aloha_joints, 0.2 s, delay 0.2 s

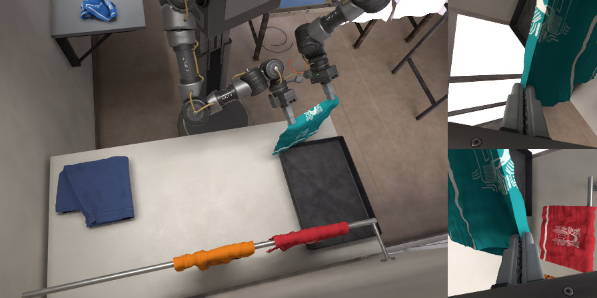R joints 44 19 -66 120 -13 -99 -10, 554 -69 1132, 82 0 -57, 57 0 82, 2. L joints 107 -4 -140 125 -78 -57 141, 554 138 1133, 82 0 -57, -57 0 -82, 2. Torso joints 925. Base. Camera 826 -639 2089, -30 27 -91, 56 83 7
[1.866, -0.070, -2.445, 2.182, -1.356, -0.989, 2.456, 0.02, 0.776, 0.336, -1.146, 2.100, -0.225, -1.728, -0.177, 0.02, 0.925, 0.000, 0.000, 0.000]

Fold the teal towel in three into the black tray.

[1.865, -0.067, -2.449, 2.186, -1.358, -0.995, 2.459, 0.00, 0.778, 0.333, -1.149, 2.098, -0.226, -1.730, -0.173, 0.03, 0.925, 0.000, 0.000, -0.096]
